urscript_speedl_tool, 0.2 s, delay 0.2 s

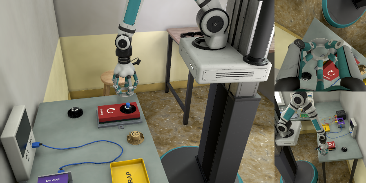R -62 613 1040, 0 100 0, -13 0 -99, 49, tips 0 -32 146, 31 -9 146, 19 27 146, -19 26 146, -31 -10 146. Base. Camera 686, 0 52 86, 100 0 0

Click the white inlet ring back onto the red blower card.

speedl(in_tool([0.059, 0.211, -0.023, 0.00, 0.00, 0.00]), a=5)
rq_move(199)
set_thumb([0.000, 0.000, 0.000])
set_index([0.000, 0.000, 0.000])
set_middle([0.000, 0.000, 0.000])
set_ring([0.000, 0.000, 0.000])
set_little([0.000, 0.000, 0.000])
set_base([0.000, 0.000, 0.00])
